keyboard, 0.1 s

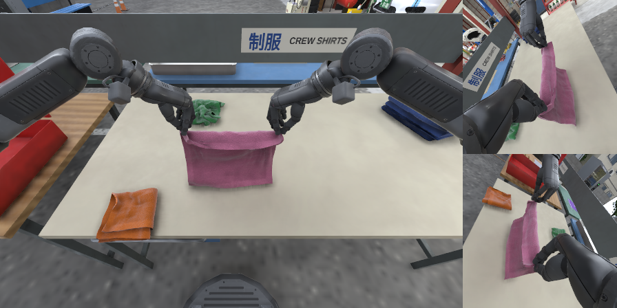R 128 312 361, 0 100 0, -90 0 43, 0, tips 12 39 124, 22 49 125, 8 51 125, -13 47 122, -28 49 109. L -128 312 360, 0 100 -1, -90 -1 -43, 0, tips 13 -50 122, 22 -47 125, 4 -52 127, -13 -47 122, -28 -48 109. Base. Head 0 45. Camera 1356, 0 75 66, 100 0 0

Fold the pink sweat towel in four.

R> d1 f6 w9 L> f6 w8
